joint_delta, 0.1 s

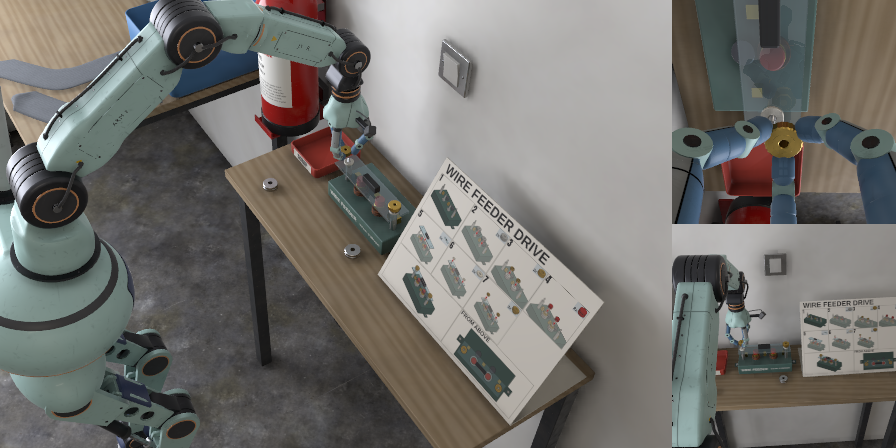R joints 0 38 76 -1 58 -154, 583 1 144, 0 -1 -100, -91 42 -1, 20, tips 0 -18 146, 15 9 146, -16 9 146. Torso joints 269. Base. Camera -75 -1178 1361, 32 60 -73, 88 -47 1

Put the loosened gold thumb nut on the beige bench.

R507470585500447729485t500513494i484490491m515491492
